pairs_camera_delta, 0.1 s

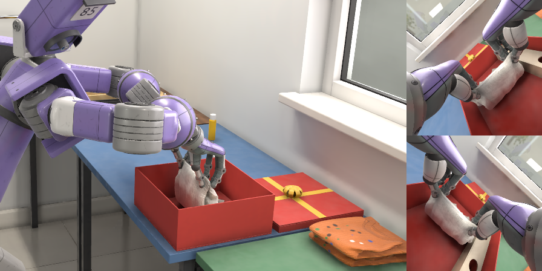R 7 115 1641, 1 94 35, 75 -24 62, 2, tips 14 34 125, 22 50 125, 3 52 126, -12 47 122. L -48 76 1744, 1 94 35, -98 8 -19, 1, tips 15 -36 125, 21 -52 126, 4 -52 127, -13 -47 122. Base. Camera 753, 6 -95 -32

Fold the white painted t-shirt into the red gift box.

R: position x=-8 y=+9 z=+0 rotation rx=-0.5 ry=-0.3 rz=+0.9 grip=-2 thumb thumb_x=+7 thumb_y=+47 thumb_z=-26 index index_x=-5 index_y=-28 index_z=-16 middle middle_x=+3 middle_y=-16 middle_z=-10 ring ring_x=+0 ring_y=+0 ring_z=+0 | L: position x=-7 y=+9 z=+0 rotation rx=-0.5 ry=-0.5 rz=+1.4 grip=-1 thumb thumb_x=+6 thumb_y=-48 thumb_z=-29 index index_x=-4 index_y=+30 index_z=-17 middle middle_x=+1 middle_y=+17 middle_z=-10 ring ring_x=+0 ring_y=+0 ring_z=+0 | base forward=+0 left=+0 turn_left=+0.0
